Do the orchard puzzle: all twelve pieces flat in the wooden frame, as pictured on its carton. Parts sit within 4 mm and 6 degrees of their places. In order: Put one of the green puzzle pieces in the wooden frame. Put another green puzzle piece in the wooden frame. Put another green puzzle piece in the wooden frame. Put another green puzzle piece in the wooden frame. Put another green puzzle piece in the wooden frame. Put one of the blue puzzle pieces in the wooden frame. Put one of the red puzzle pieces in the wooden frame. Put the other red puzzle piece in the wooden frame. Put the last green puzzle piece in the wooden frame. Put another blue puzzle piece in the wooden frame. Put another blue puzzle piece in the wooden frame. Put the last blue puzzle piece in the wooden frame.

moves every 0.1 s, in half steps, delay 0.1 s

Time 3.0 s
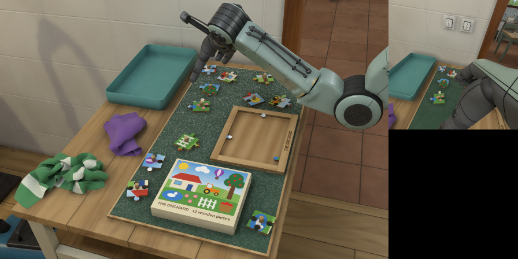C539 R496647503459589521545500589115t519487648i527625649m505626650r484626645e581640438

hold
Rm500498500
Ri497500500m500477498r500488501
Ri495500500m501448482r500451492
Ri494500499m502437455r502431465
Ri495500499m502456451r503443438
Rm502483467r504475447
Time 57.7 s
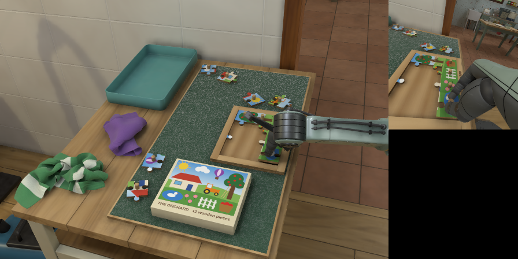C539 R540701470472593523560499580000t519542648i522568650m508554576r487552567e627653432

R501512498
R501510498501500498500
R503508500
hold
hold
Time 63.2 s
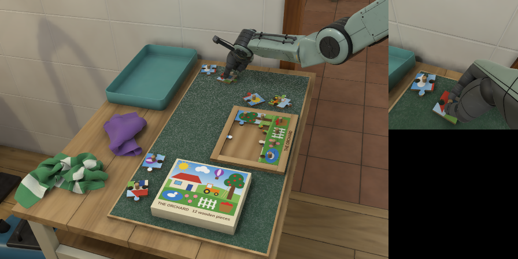C539 R517705586462591517541500591000t520541648i522567650m508552587r487548577e582625485

R501474498m500500496r500500497
R501454496t501509497i501490496m500500496r500500497
R501450477500498500500m500500496r500501497
R504458456499496502500
R507468440499496502500m500500496r500501497
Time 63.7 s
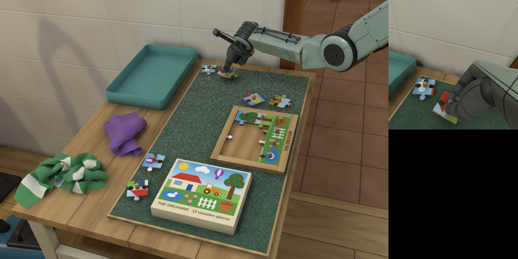C539 R517695582462591517541500591000t519541648i522567650m508552581r487549572e587633478

R508482420500494500500
R508496401500494500500m500501497r500501497
R510502393500494500500
R508500392500494500500
R509502394500494500500m500501499r500502499
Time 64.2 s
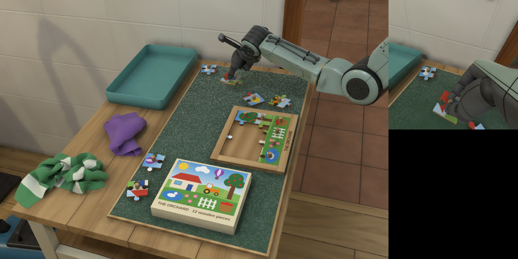C539 R520692557460591515536500593000t519541648i522567650m508553577r487550568e599645458

R509502394498494499500
R509502394498494499500
R509502394500494500500
R510504393499494502500
R510502393497494500500
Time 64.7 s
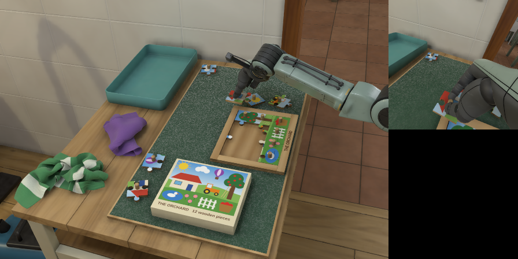C539 R522692528460591514531499595000t519541648i522567650m508554576r487552567e612651441

R510502396498494499500
R509502394498494499500
R509502394497494500500
R509502394497494500500
R509504397500494500500
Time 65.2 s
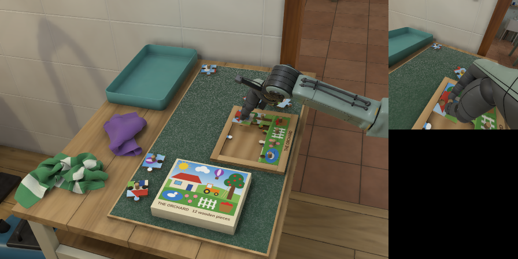C539 R525692499459591511526500596000t519541648i522567650m508554576r487552567e625653432

R508508404500494500500
R508516417497494500500
R505526436497494500500
R503538466
R499540489498498499500
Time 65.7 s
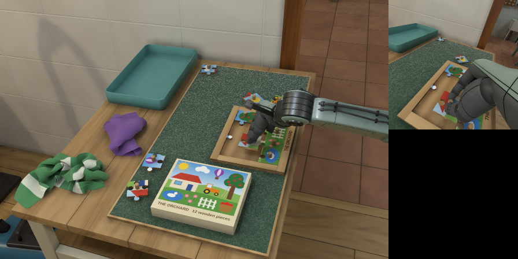C539 R527696476459591510522500598000t519541648i522567650m508554576r487552567e633653431

R498524499
R500506500
hold
Rt502510497i501491497
hold
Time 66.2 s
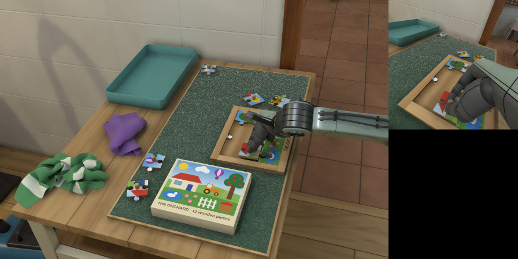C539 R527700476459591509521500598000t519541648i522567650m508554576r487552567e633653431

R499502502499502502500
R499504502
R500508500500502500500
R500510500
R500510497
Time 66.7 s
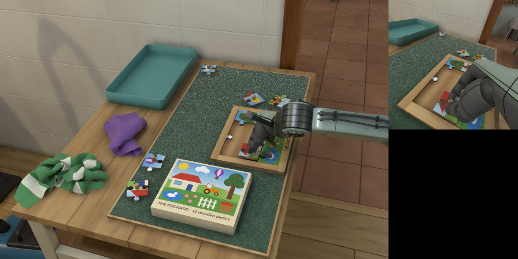C539 R527702476459591509523501597000t520541648i522567650m508554576r487552567e633653431

R500510497
R501508498
hold
hold
R500502500t502507498i501493498
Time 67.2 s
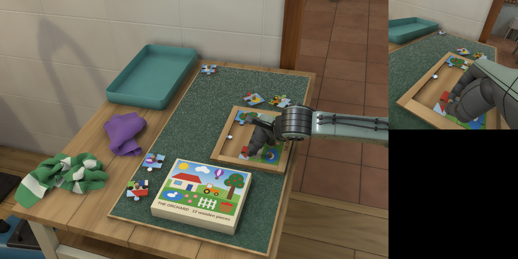C539 R527703476459591509523501597001t520541648i522567650m508554576r487552567e633653431

Rt500502499i500498499
Rt500499500i500501500
R500500500
R500498500t500499500i500501500
R500492500500498500500t500499500
R500472500500496500500t500497500i499503500
R496450499500490500500t500494500i499508500m500499503r500498503
R475438492500478500500t500492500i499511500m500497505r500497507
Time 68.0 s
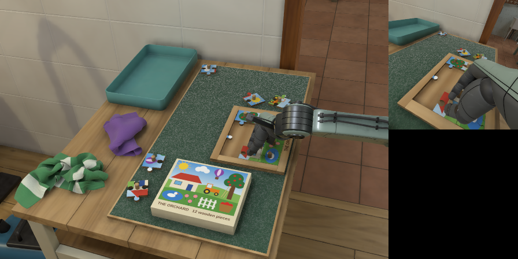C539 R527699475459591508520501598006t519538648i521571650m508554576r487552567e633653431

R449440486500468500500m500499508r500497508
R424460478500462500500t500498500m500500505r500499507
R406482472500458500500m500500503r500500505
R398496468499456502500m500500503
R398500468499456502500r500500502
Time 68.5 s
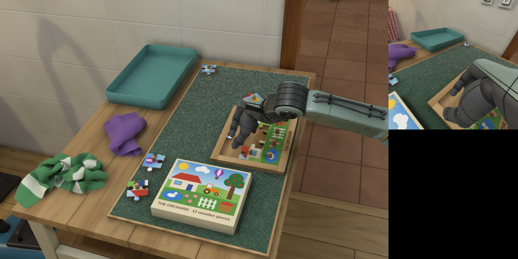C539 R508688469459591494487500599016t519531648i521581650m508552584r487549578e622653432

R400500470500456503500m499500503
R398500468500456503500m499500503
R399500467499456502500
R398500468499456502500m500501502
R398500468499456502500
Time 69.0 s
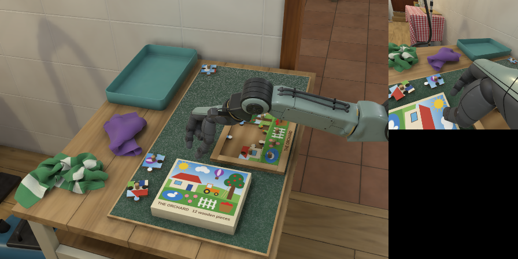C539 R480688459465591477447500585016t519531648i521581650m508552589r487549579e602650436

R398500468499458502500
R400500470499458502500
R403504469499460502500
R420518474499466502500
R439532479500470503500
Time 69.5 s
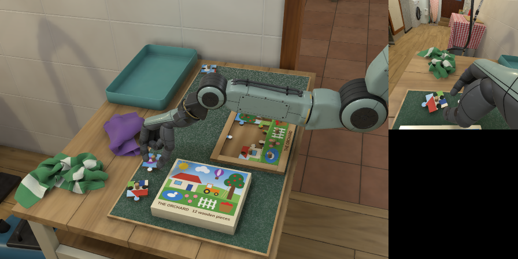C539 R453689450476591465418501557016t519531648i521581650m508552589r487549579e576639441

R458542488500476503500
R477550493500484500500
R491546498500490500500
R498526499
hold
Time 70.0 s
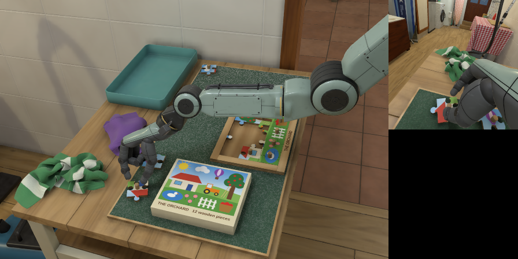C539 R445700448483591462409500542016t519532648i521581650m508552589r487549579e567632444

hold
hold
R500508500t500502501i500496500
R498516499t500504501i500495500
R498520499t500504500i500494500
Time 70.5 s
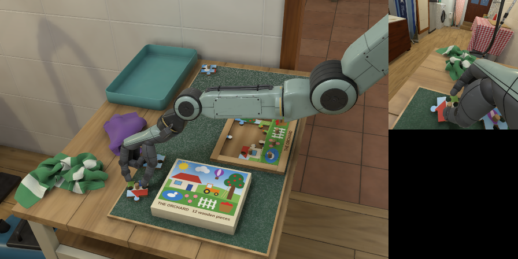C539 R445702447482591462409500542014t519532649i521579650m508552589r487549579e566632444

R501516498t500506500i500494500
R503510500t500506500i501494500
Rt500505500i501494500
Rt500505500i501494500
Rt500505500i501494500
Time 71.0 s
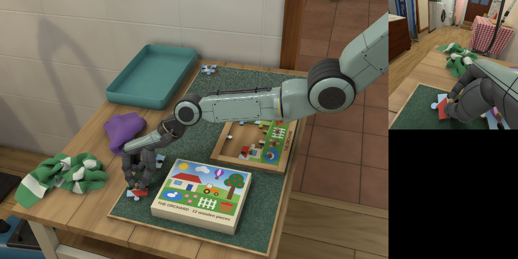C539 R445705447482591462409500542002t520540649i522570651m508552590r487549579e566631444

Rt500502499i500497499
Rt501506498i501494498m500500498r500500499
Rt501510496i501491496m500500496r500500496
Rt501511496i502490496
R500496500t501511497i502489497m500500496r500500496
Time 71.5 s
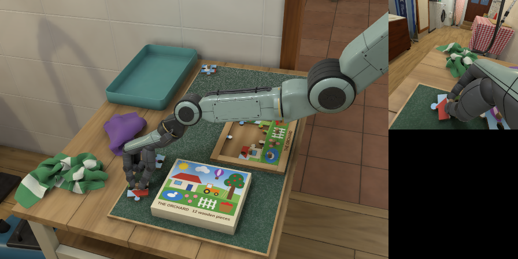C539 R445705447482591462409500542000t520542648i522568650m508553587r487549577e566631444

R502474501500504500500i502489497m500500496r500500497
R504450501500510500500m500500496r500500497
R515442505500520500500m500500496r500501497
R523442509500528500500
R538450517500534500500m500500496r500501497
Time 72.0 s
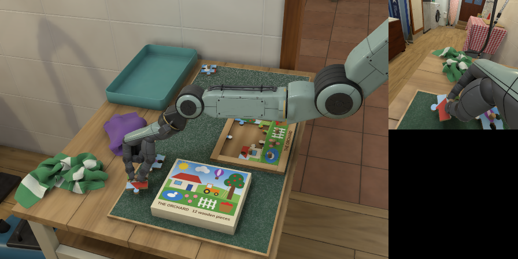C539 R447694448478591464415500552000t519542649i522568651m508553580r487550572e573637441

R562466526500542500500
R581482535498546499500m500501497r500501497
R590492540500548500500
R593500539501550498500
R591504538500550497500
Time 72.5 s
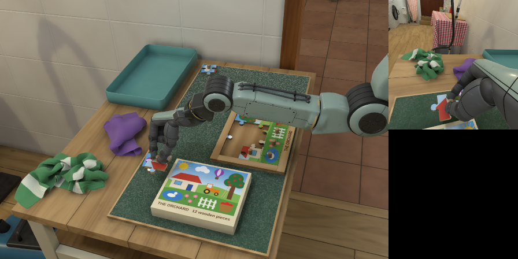C539 R466687458465590476444500583000t519542649i522568651m508554576r487551568e594647436

R588502538500550497500
R588504541501552498500
R590504540501552498500
R588502538500550497500
R588502538500550497500
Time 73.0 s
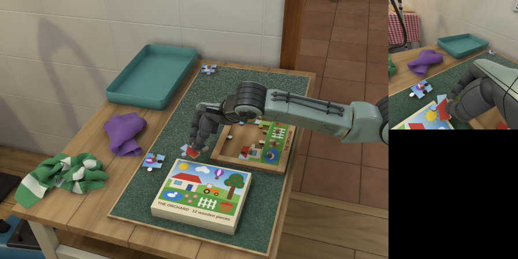C539 R491687469457590495489500599000t519542649i522568651m508554576r487551568e608651433

R587502540501552498500
R587502540501552498500
R587504540500550497500
R587504540500550497500
R584510537500552497500
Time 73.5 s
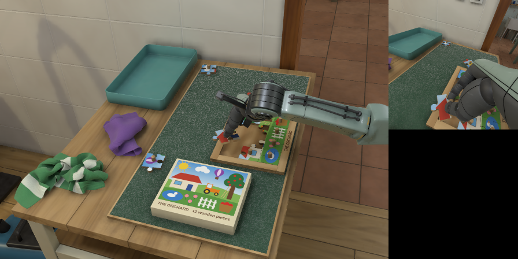C539 R515687481460590515536501593000t519542649i522568651m508554576r487551568e615652433

R575520535500550497500
R556538527500544497500t503510497r500501500
R534550516500538497500
R515552507500528497500
R504542501500518497500
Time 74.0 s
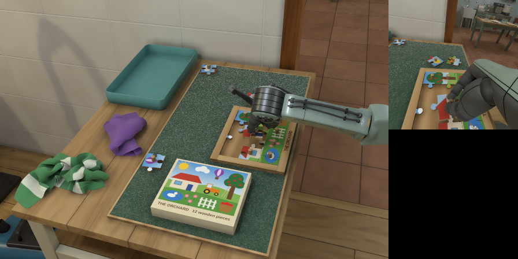C539 R531696489469591529571501571000t520542649i522568651m508554576r487552568e613652434

R501522498
hold
hold
hold
R500502500501500498500
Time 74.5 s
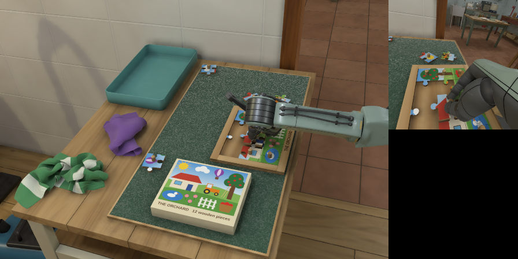C539 R531700489472591531574500567000t520542649i522568651m508554576r487552568e612652434

R498502499504500495500
R498502499505500497500
R498506499
R500512500501500498500
R500512500
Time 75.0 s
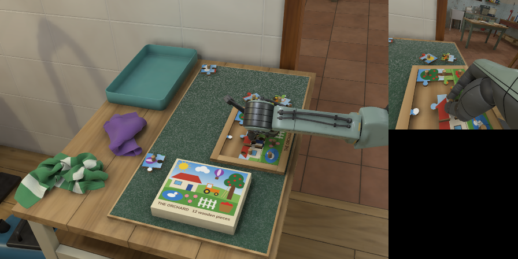C539 R531701489474590534574497567000t520542649i522568651m508554576r487552568e611652434

R501510498
R501508498
R501504498
hold
hold
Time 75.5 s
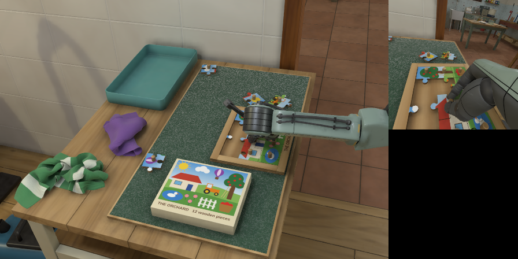C539 R531703488474591534574496567000t520542649i522568651m508554576r487552568e611652434

R500500500
Rt501505499i501494498
R500502500t501500500i500499500
Rt500499500i500501500
R500500500
R500498500t500499500i500501500
Ri500501500
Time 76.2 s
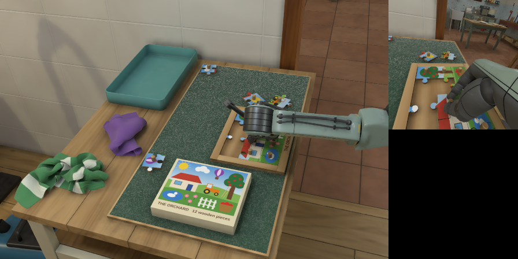C539 R531703488474591534574496567002t521540649i522569651m508554576r487552568e611652434

R502484501500502500500t500495500i499505500m500500501r500500501
R503460505500506500500t499492500i498509499m500501504r500498505
R510452525499512502500t499491500i498510499m500500506r500497508
R526462553497520500500t499495500m500499509r500497508
R537478576497526500500t500499500r500499506
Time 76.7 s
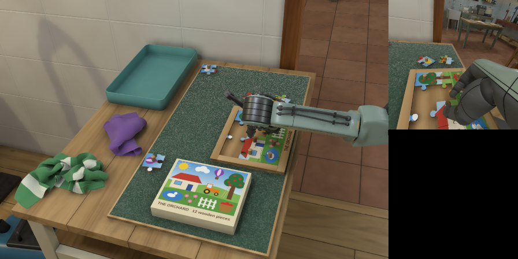C539 R534695492476591535579497562016t520532649i521579650m508554581r487549574e609651435

R544490590498528499500m500500503r500500504
R549498594498530499500m500500503
R547500596499532502500
R547500596499532502500
R547500596498530499500m500500502
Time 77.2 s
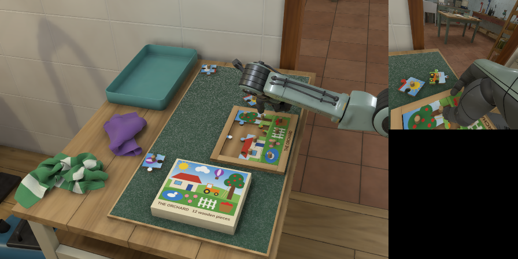C539 R546694518486592537593500537016t520532649i520581650m508553588r487549579e603649444

R547504590498530499500
R542508583500526500500
R534520565500520500500
R522536542500514500500
R512534520502508501500
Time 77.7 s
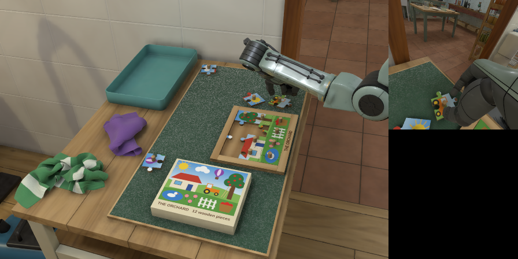C539 R558697540494592538599500514016t520532649i520581650m508553590r487549579e597645456

R503516505
hold
hold
hold
R500510500t500504500i500497500
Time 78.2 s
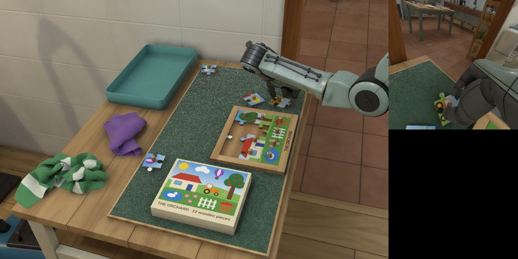C539 R559700541495592538599501512016t520532649i520581650m508553590r487549579e597645456

R498518499501502498500t499506500i500496500
R497518500i500495500
R497514500500500500500t500505500i501495500
R500510500t500505500i500495500
Rt500505500i500495500
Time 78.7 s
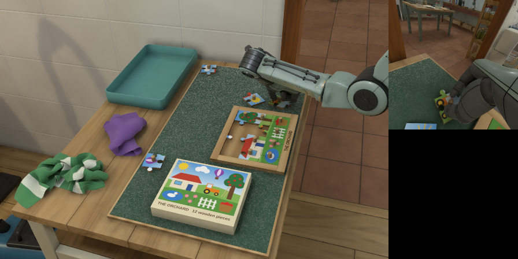C539 R558704541496592539599500511006t519539649i521575650m508553590r487549579e596645457

Rt500505500i500495500
Rt500505500i500495500
Rt500501500i500499500
Rt501505498i501495498m500500499r500500499
Rt501508497i501492497m500499496r500500497
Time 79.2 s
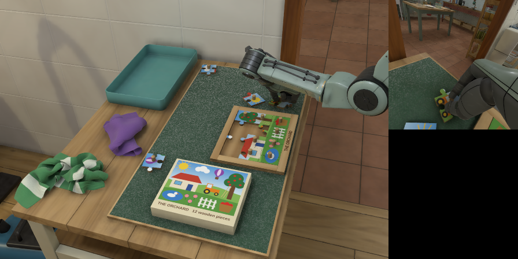C539 R559705541496592539599500511000t519543649i521571651m508553590r487549579e597645457

Rt501511496i502490496r500500496
R500496500t501510497m500500496
R500478500500494500500m500500496r500500497
R501462498500486500500m500500496r500500497
R500460494500472500500m500500496r500500497
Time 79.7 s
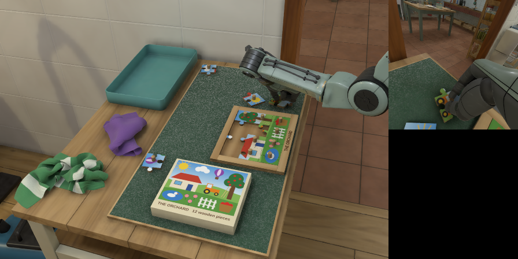C539 R558701541494592538599500515000t520544648i522570650m508552584r487549574e599646455

R498466490500456500500i501491498m500500496r500501497
R493474484500446500500
R491482479500444500500i501490497m500500496r500501497
R488488477502442501500
R485490477502442501500m500501498r500501498
